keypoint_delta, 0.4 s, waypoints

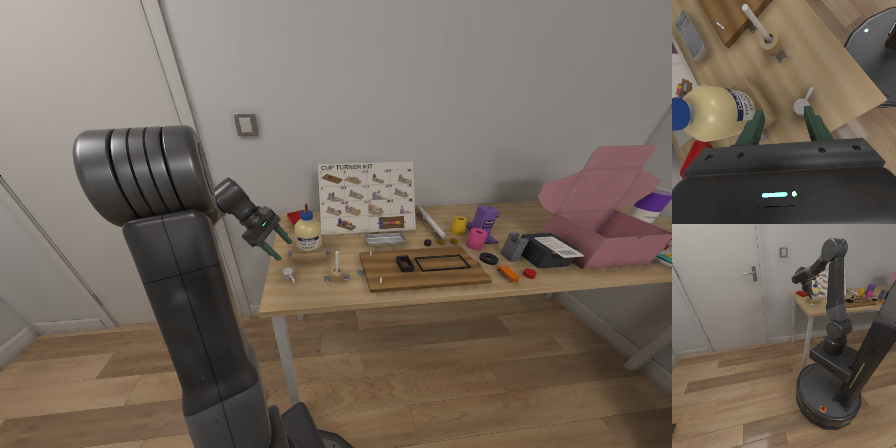R -169 433 570, 53 85 5, -37 29 -88, 57. Head -34 31. Camera 1319, 0 51 86, 100 0 0

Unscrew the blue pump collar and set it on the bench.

R521469520507505479449521517
